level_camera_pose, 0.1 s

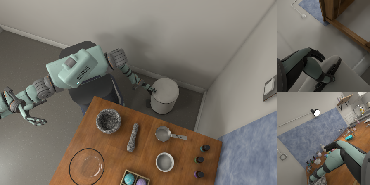R -439 761 249, 98 8 21, 21 -8 -97, 81, tips 13 -10 103, 18 89 104, 3 90 105. L 82 1504 660, 66 64 -39, -55 77 33, 56, tips 13 -5 104, 17 -73 105, 4 -74 105. Camera 1873, -3 92 40, 100 3 0
R390690312598508521521492403081t500500500i500500500m500500500 L520876415566564461445577533056t500500500i500500500m500500500

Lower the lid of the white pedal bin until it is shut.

L520877415565564461445576534055t499499501
